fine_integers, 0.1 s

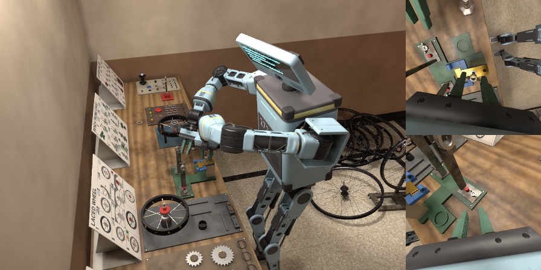R 443 -258 63, 43 52 -74, 77 -64 0, 24. L 361 -101 129, 0 0 -100, -86 52 0, 33. Base. Camera 679 1129 1166, -19 -79 -58, -97 25 -1
44259,-25828,6332,-24208,-11418,-9377,2378,36058,-10128,12911,-15434,27349,-69,3260,0,0,0

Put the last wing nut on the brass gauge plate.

44256,-25817,6331,-24198,-11446,-9376,2378,36044,-10125,12491,-15501,27190,-168,73,-1,0,0
